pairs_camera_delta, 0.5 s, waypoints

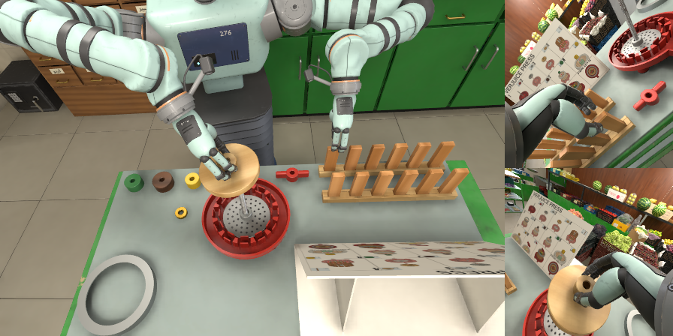R -45 -12 538, 48 43 76, 23 77 -59, 28, tips 13 18 104, 20 57 105, 5 60 105. L 201 -64 706, 9 60 80, 1 -80 60, 25, tips 12 -21 105, 20 -58 105, 5 -58 105. Base. Camera 686, -8 -59 -80

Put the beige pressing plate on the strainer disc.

R: position x=+12 y=+8 z=+9 rotation rx=-0.3 ry=+0.0 rz=-0.3 grip=-15 thumb thumb_x=+1 thumb_y=+15 thumb_z=-4 index index_x=-1 index_y=-7 index_z=-2 middle middle_x=+0 middle_y=-8 middle_z=-2 | L: position x=-1 y=+0 z=+0 grip=+1 thumb thumb_x=+0 thumb_y=+1 thumb_z=+0 index index_x=+0 index_y=+0 index_z=+0 middle middle_x=+0 middle_y=+0 middle_z=+0 | base forward=+0 left=+0 turn_left=+0.0
